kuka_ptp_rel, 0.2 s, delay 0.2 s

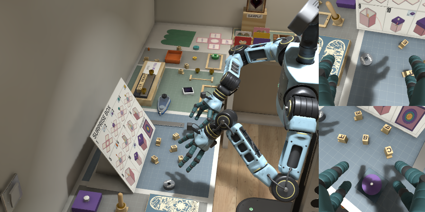R joints 60 34 -80 125 -146 75 -35, 439 13 105, 52 35 -78, 56 -83 0, 71, tips 19 -44 131, 19 44 131, -19 44 131, -19 -43 131. L joints 4 37 -2 137 24 -96 123, 471 293 151, 64 9 -77, 14 -99 0, 112, tips 19 66 131, 19 -66 131, -19 -66 131, -19 66 131. Torso joints 675. Base. Camera 359 1489 1208, 14 -81 -57, -99 -17 0

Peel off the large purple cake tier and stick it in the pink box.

R: GRIP(71.2)
L: PTP_REL {A1 0.05, A2 -0.01, A3 -0.04, A4 -0.04, A5 -0.01, A6 -0.01, A7 0.00}
